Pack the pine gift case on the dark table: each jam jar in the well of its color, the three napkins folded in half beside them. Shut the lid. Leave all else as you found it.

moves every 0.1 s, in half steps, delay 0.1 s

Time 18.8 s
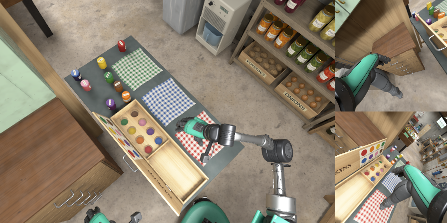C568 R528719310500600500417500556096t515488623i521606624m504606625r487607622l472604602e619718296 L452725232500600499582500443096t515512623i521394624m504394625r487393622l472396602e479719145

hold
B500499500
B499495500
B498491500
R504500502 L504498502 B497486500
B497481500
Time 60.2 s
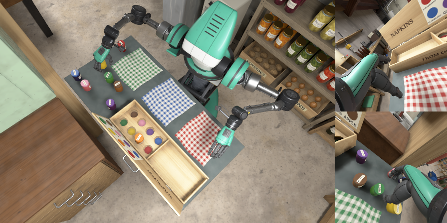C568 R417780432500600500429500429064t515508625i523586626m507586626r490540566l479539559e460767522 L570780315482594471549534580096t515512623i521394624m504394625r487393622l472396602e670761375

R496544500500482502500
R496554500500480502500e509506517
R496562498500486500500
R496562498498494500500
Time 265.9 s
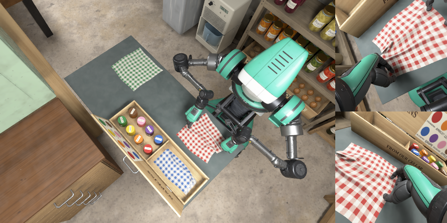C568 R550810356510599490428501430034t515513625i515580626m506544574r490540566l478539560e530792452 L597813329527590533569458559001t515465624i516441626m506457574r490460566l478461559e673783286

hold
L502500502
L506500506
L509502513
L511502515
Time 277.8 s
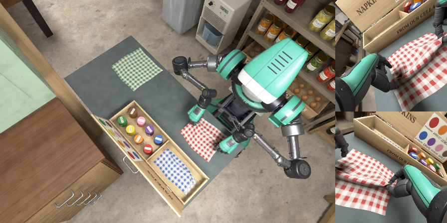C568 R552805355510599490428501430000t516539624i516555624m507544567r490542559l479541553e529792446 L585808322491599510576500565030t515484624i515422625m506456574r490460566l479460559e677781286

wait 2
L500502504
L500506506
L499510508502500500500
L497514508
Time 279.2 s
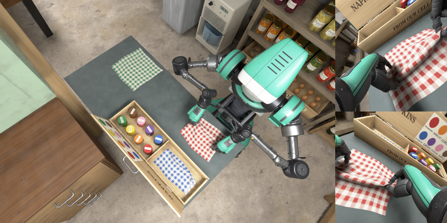C568 R552805355510599490428501430000t516539624i516555624m507544567r490542559l479541553e529792446 L584814324492599511577499564030t515484624i515422625m506456574r490460566l478461560e677784286

L500500500
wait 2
L500500500
L500502500
L500504500
L502504500
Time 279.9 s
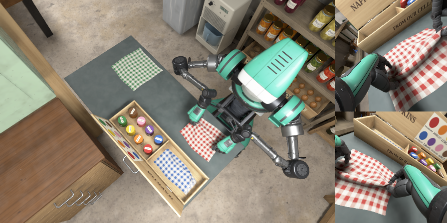C568 R552805355510599490428501430000t516539624i516555624m507544567r490542559l479541553e529792446 L584815324491599511577499564030t515484624i515422625m506456574r490460566l478461560e677785286

L502504500
L500504500
L500506500
hold
hold
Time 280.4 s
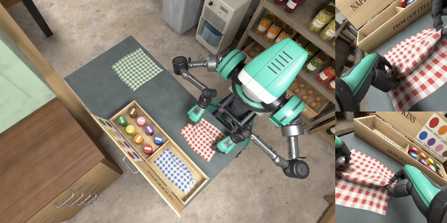C568 R552805355510599490428501430000t516539624i516555624m507544567r490542559l479541553e529792446 L584815323491599511577500564030t515484624i515422625m506456574r490460566l478461560e677785286

hold
Lt500495500i500504500
hold
hold
Lt500495500i500505500
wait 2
Lt500499500i500505500
Li500506500
hold
L502506502i500506500
Li500507500
Lt500496499i501506499
Lt500490499i501511498m500500498r500500498l501500498
Lt501485497i502516496m500500497r500500497
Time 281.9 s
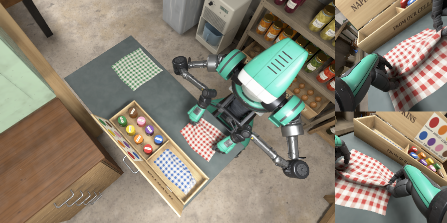C568 R552805355510599490428501430000t516539624i516555624m507544567r490542559l479541553e529792446 L584815323491599511577500564028t515483625i515425626m506457574r490460566l478461560e677785286

Li502516497m500500497l501500497
Lt501487498i501510498m500500497r500500497l501500497
Lt500491499i500505499m500500497r500500497
Lt500492499i500504499m500500497l501500498
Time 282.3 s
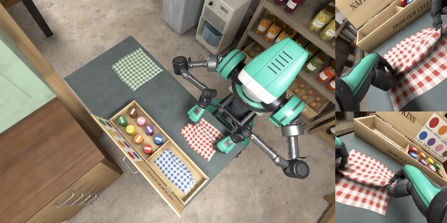C568 R552805355510599490428501430000t516539624i516555624m507544567r490542559l479541553e529792446 L584815324491599511577499564009t516473623i517441623m506457571r490460563l479461557e677785286

L498502498t500492499i500504500m500500497r500500497l500500498
Lt500492499i500504500m500500497l500500498
Li500504500m500500497r500499497l500500498
L500502500498500502500r500500498
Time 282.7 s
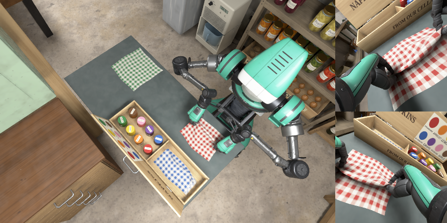C568 R552805355510599490428501430000t516539624i516555624m507544567r490542559l479541553e529792446 L584815324492599511577499564002t516468623i517445623m506457567r490460560l479461554e677785286

L502500500491498509500t500502500i500495501m500500501r500500501l500500501
L504498502487498515500t499514502i498481503m500500505r500500504l500500503
L502498502489500511500t499521502i498474503r500500504l500499505
L502498502t499522502i499479502m500500503l500500505
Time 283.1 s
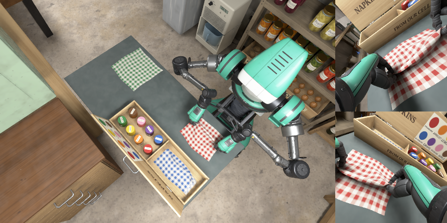C568 R552805355510599490428501430000t516539624i516555624m507544567r490542559l479541553e529792446 L584815324487599507576505565000t516466623i517445623m506457566r490460559l479461553e678785287

L502500502t499521501m500500502r500500502
L502502502500500500500t499519500m500500505r500500502
L502502500t499517500r500500502
Lt499514499r500500502
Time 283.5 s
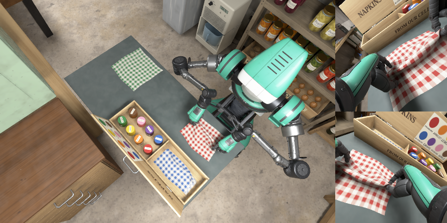C568 R552805355510599490428501430000t516539624i516555624m507544567r490542559l479541553e529792446 L584814324484599504576510564028t515482624i515421626m506457570r490460563l478461559e679785287

Lr500500502
hold
Lt500504500i500502499
L502502502502500498500t500494501i500507499m500500498r500500499l501500499
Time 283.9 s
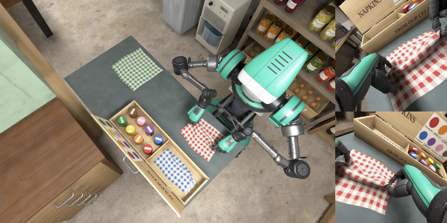C568 R552805355510599490428501430000t516539624i516555624m507544567r490542559l479541553e529792446 L584814323484599504576510564037t515491623i515420626m506457575r490460566l478461559e679785287

L500502500507500492500t500488500i500512498m500500497r500500497l501500497
L498500498509500489500t501486500i501512499
L496500498511500487500m500500497r500500497
L496500498511500487500t499505500i499489501m500500502r500500502l500500502
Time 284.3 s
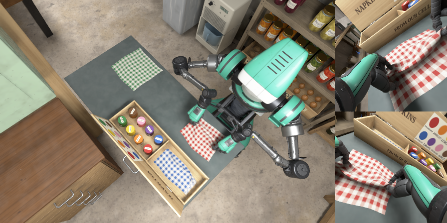C568 R552805355510599490428501430000t516539624i516555624m507544567r490542559l479541553e529792446 L584815324487599507576505565026t515484624i515429624m506457572r490460564l479461557e677785286

L498498498507500492500t499509501r500499503
Lm500500502
Lm500499501l500500502
L500500500500500500500l500500501
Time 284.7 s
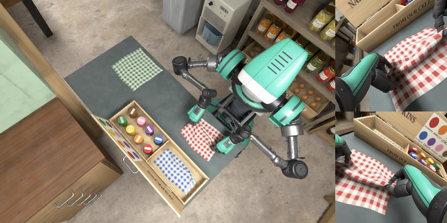C568 R552805355510599490428501430000t516539624i516555624m507544567r490542559l479541553e529792446 L584815323494599513576496565030t515485624i515422625m506457573r491460565l479461558e676785286

Lm500500501
hold
L500502500
L500504500
L500504500
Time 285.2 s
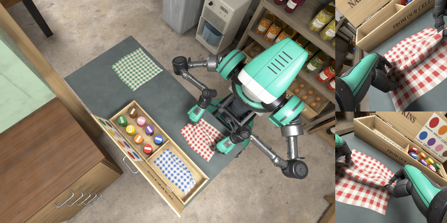C568 R552805355510599490428501430000t516539624i516555624m507544567r490542559l479541553e529792446 L584815323494599513576496565033t515487625i515421625m506457574r490459566l479461560e676785286

hold
L500506500i500499501
hold
Li500498501
hold
Li501497500
hold
Lt500495500i500505500
hold
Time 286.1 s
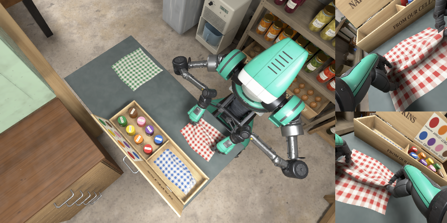C568 R552805355510599490428501430000t516539624i516555624m507544567r490542559l479541553e529792446 L584815323493599513576497565033t515487625i515421625m506457574r490459566l479461560e676785286

Lt500495500i500505500
L502506502t500495500i500506500
Lt500496500i500506500
Lt500495500
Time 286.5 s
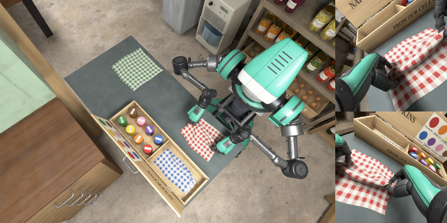C568 R552805355510599490428501430000t516539624i516555624m507544567r490542559l479541553e529792446 L584815323493599512576497565026t515481625i515423626m506457574r490459566l479461560e676785286

Lt500495500i500502500
Lt500495500
Lt500495500
Lt500495500
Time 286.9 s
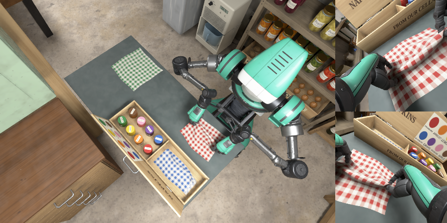C568 R552805355510599490428501430000t516539624i516555624m507544567r490542559l479541553e529792446 L584815323493599512576497565021t515476625i514423626m506457574r490459566l479461560e676785286

Lt500495500
Lt500495500
Lt500496500
Lt500496500
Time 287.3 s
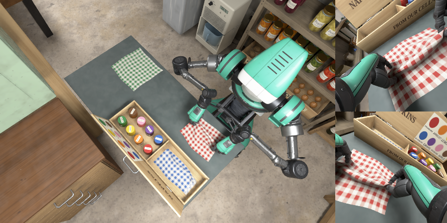C568 R552805355510599490428501430000t516539624i516555624m507544567r490542559l479541553e529792446 L584815323493599513576497565015t515469625i514422626m506457574r490459566l479461560e676785286

Lt500495500
Lt500495500
Lt500495499
Lt500495499
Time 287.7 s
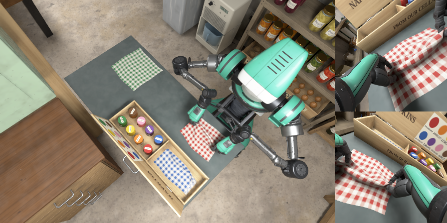C568 R552805355510599490428501430000t516539624i516555624m507544567r490542559l479541553e529792446 L584815323493599513576497565010t515464625i514422626m506457574r490459566l479461560e676785286

hold
hold
Lt500498500
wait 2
Lt499498500
hold
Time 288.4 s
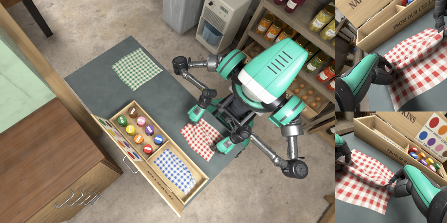C568 R552805355510599490428501430000t516539624i516555624m507544567r490542559l479541553e529792446 L584815323493599513576497565005t516459624i514422626m506457574r490459566l479461560e676785286

Lt500498500
Lt500496500
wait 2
Lt500498500
hold
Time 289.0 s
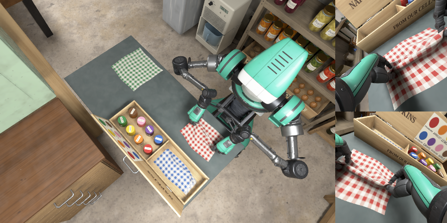C568 R552805355510599490428501430000t516539624i516555624m507544567r490542559l479541553e529792446 L584815323493599513576497565001t515455624i514422626m506457574r490459566l479461560e676785286

hold
Lt500500499i501506499
Lt501495497i502512498m500500498r500500499l500500498
Lt501489495i502517497m500500497r500500497
Lt501488495i502518497m500500497l501500497
Lm500500497r499500497
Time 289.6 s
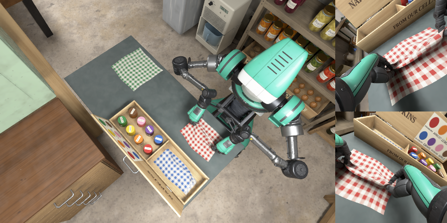C568 R552805355510599490428501430000t516539624i516555624m507544567r490542559l479541553e529792446 L584815323494599513576497565000t516448621i516432624m506457572r491459564l479461558e676785286

Lm500500497r499500497l501499497
Li501510497m500500497
Lt501493497i501511497m500500497r500500497l500500498
Lm500500497r500499497l500500498
Lm500500497l500500498
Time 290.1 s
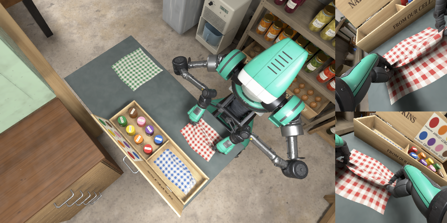C568 R552805355510599490428501430000t516539624i516555624m507544567r490542559l479541553e529792446 L584815323494599513576496565000t516447621i516432624m506457569r490459561l479460555e676785286

L502500502m500500497r500499497l500499498
L502498502m500500497l500499498
L502494500r500499498
L500488500500502500500m500499498l500499499
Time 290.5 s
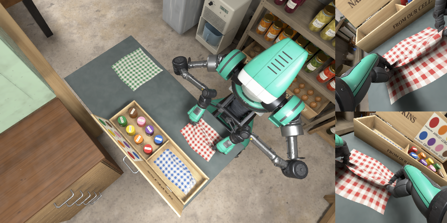C568 R552805355510599490428501430000t516539624i516555624m507544567r490542559l479541553e529792446 L584815323494599513576496565000t516447621i516433624m506456565r490458557l478459552e676785286

L500482500m500499498r500499499
L500480500500502502500r500499499
L500478498498504502500
L500476498
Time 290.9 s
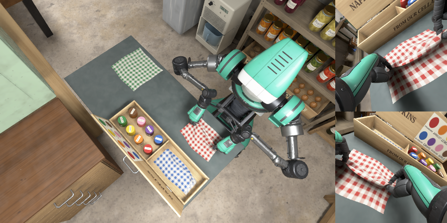C568 R552805355510599490428501430000t516539624i516555624m507544567r490542559l479541553e529792446 L584812323494599513577496564000t516447621i516433624m506455563r490457556l478459551e675784286

L498476498500502502500
L498480500500502502500
L500482500
L500486500498502500500
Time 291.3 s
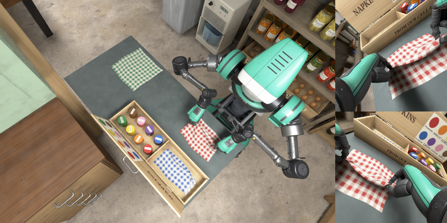C568 R552805355510599490428501430000t516539624i516555624m507544567r490542559l479541553e529792446 L584808323493599512578498562000t516447621i516433624m506455563r490457556l478458551e675782286

L500490500
L500494500
hold
hold
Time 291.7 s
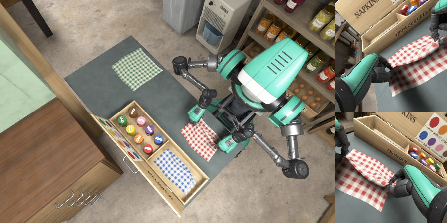C568 R552805355510599490428501430000t516539624i516555624m507544567r490542559l479541553e529792446 L583805322493599512579498562000t516447621i516433624m506455563r490457556l478458551e675782286

R500494500 L500494500
R500488500 L500490500
R498482498 L498482498
R498476498 L498476498
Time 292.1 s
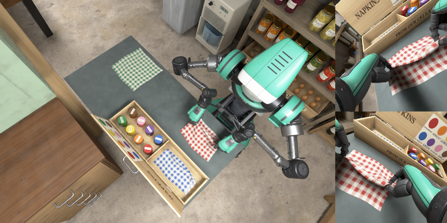C568 R552803355510599490428501430000t516539624i516555624m507544567r490542559l479541553e529792445 L583803322493599511579498562000t516447621i516433624m506455563r490457556l478458551e674781286

R496466496 L498466498e496482498
R494458496 L498460498
R492450493 L496452496
R493448489e491464479 L494446494500502500500
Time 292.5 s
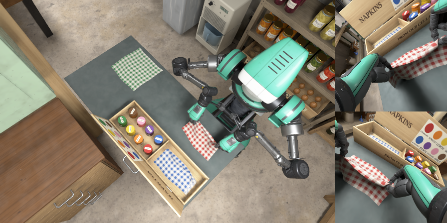C568 R551797354510599490428501430000t516539624i516555624m507544567r490542559l479541553e528789442 L583797322493599511579499562000t516447621i516433624m506455563r490457556l478458551e673778286

R487442485500498500500e489450481 L489440489498504500500
R483438481500494500500e491456477 L487438483496504500500
R479440477500492500500 L483440479496506498500
R478442472498492502500 L480440475496508498500
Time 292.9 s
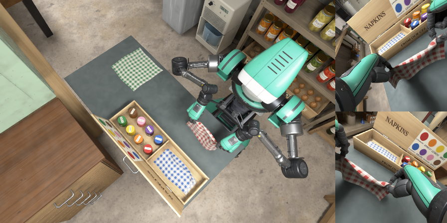C568 R548783350511599491430501428000t516539624i516555624m507544567r490542559l479541553e526781437 L580784319494599510580499560000t516447621i516433624m506455563r490457556l478458551e668773285

R476444470498490502500 L478444470494508498500
R476446468500490500500 L478446468492508497500
R476446468500490500500 L478446468492508497500
R474448468498490500500 L476448468492508497500e480468507
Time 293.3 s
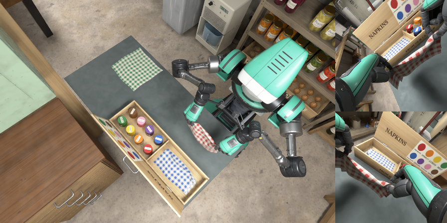C568 R543772343511599492436501424000t516539624i516555624m507544567r490542559l479541553e526775430 L576772312497600506584499555000t516447621i516433624m506455563r490457556l478458551e663768286

R470450466498490502500 L474450466494508498500e484468507
R468454464498490502500 L472454466494508500500
R467464460t500503499i501497499 L467464460494508500500
R461474455500496500500t500505499i501495499m500500499r500500499 L463472455
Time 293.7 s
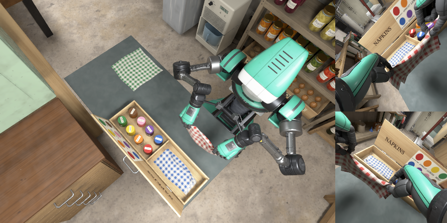C568 R536761336511599492441500419000t516539624i516555624m507544567r490542559l479541553e528769423 L570762305499600502587500549000t516447621i516433624m506455563r490457556l478458551e658761288

R457482451500496500500t500506498i501494498m500500498l500500499 L459482453498502500500
R457490451t500507498i501493498m500500497r500501498l500501498 L457490453
R459496455498500502500t500509497i501491497r500501498 L459496455
R462498461m500501498 L463498459
